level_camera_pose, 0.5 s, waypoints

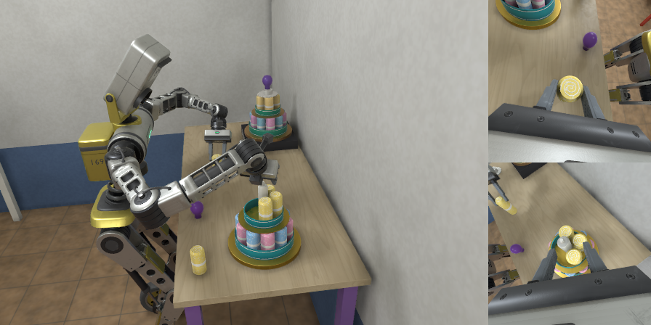R 36 613 995, 20 77 61, 95 0 -31, 51. L -150 757 1418, -6 77 -64, -100 0 10, 44. Base. Camera 1707, -2 48 87, 100 5 0
R509653499520577561595500469051 L463689604494577436400500510044 B500500500

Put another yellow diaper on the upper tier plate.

L471686599494577436400500509041
